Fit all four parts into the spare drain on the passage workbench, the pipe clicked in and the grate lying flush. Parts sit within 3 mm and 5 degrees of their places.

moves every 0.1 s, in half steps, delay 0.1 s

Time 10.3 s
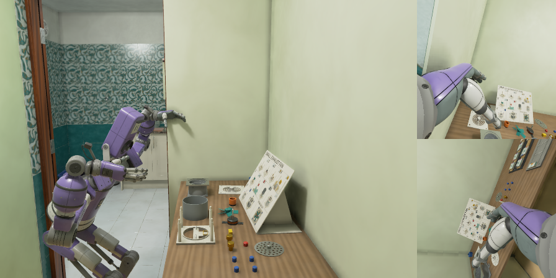C509 R423575557562498579574536443096t515488623i521606624m504606625r487607622e353639538 L449548707549548427414539468096t515512623i521394624m504394625r487393622e384592780

hold
Lm500502500
Li498500500m500519499r500511501
Li496500500m500544485r500542494
Li495500500m502554462r502563467
Lm502540457r503549448
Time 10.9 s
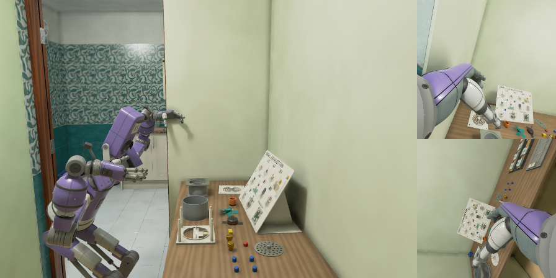C509 R423575557562498579574536443096t515488623i521606624m504606625r487607622e353639538 L449548707549548427414539468080t515512623i517394624m504440608r488439612e384592780

Li498500500m502516470r502522457
Lr501502478
Lm500501494r500500492
Li500501500m500500496
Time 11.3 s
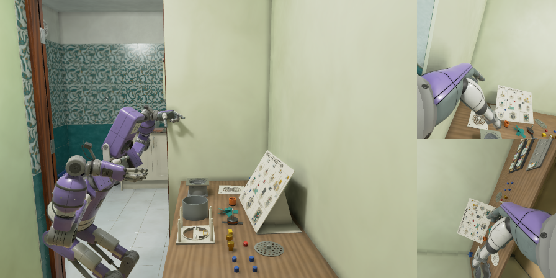C509 R423575557562498579574536443096t515488623i521606624m504606625r487607622e353639538 L449548707549548427414539468072t515512623i515395624m506456578r490460568e384592780

L498510489501498507500t500494501i500506501m500500497
L495524473500498516500t500489501i500511501
L493534458501496526500t500488501i500514501
L493536456501494531500t500489500i500507500
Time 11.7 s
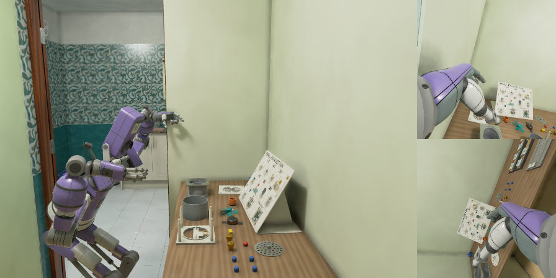C509 R423575557562499579574536443096t515488623i521606624m504606625r487607622e353639538 L447553701544554428410528466053t515500624i515409625m506456575r490460566e381587779

L494534457502494530500t500495500i500505500
L493532461501496526500t500496500i500505500
L495524473502498517500i500501500
L498510489
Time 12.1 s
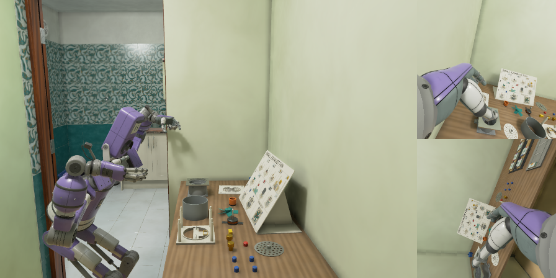C509 R423575557562498579574536443096t515488623i521606624m504606625r487607622e353639538 L446559695538561430408515463046t515495624i516413625m506456575r490460566e377577775

L500502497
hold
hold
R500496500 L500496500
R498488501e492488499 L498488501e496490501
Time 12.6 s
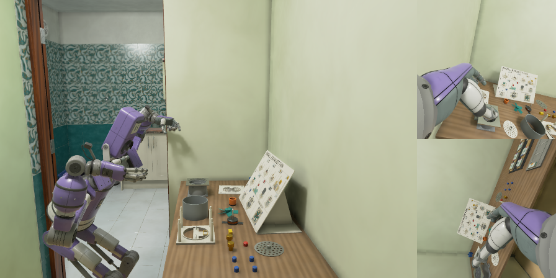C509 R423575557562498579574536443096t515488623i521606624m504606625r487607622e353639537 L446559694537561430408514464046t515495624i515411625m506456575r490460566e377577775

R497478500e487476501 L497476500e493476501
R497468500e486466502 L496466501e489464502
R497460500e486458502 L498460501e487456501
R500450500e486448499 L500452500e485448498
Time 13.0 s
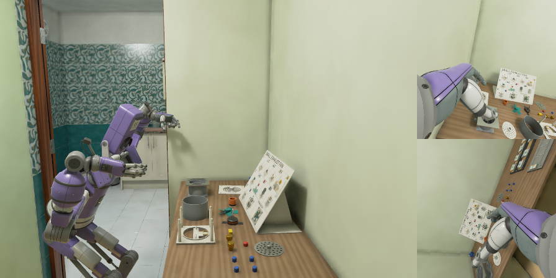C509 R423568557562498579574536443096t515488623i521606624m504606625r487607622e351632537 L445552695537561430408514464046t515495624i515411625m506456575r490460566e375570775

R500442500499500498500e483438496 L500442500e485442495
R500450500e487446498 L500450500e487450498
R500456500e490454501 L500454500499500498500e489454499
R500458500e493456501 L500458500e490454501
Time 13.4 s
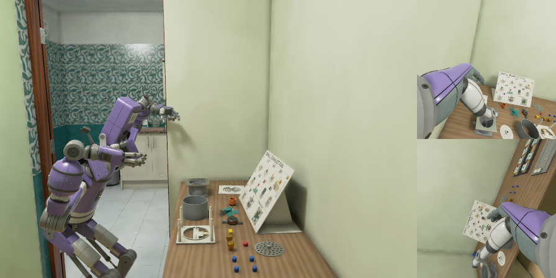C509 R423557557562498579574535443096t515488623i521606624m504606625r487607622e348621537 L445542695537561430408515464046t515495624i515411625m506456575r490460566e373558774

R500458500e492454499 L500458500e492454499
R500458500e492456499 L500458500e492456499
R500456500e492454499 L500456500e492454497
R500456500e494456500 L500458500e493454498
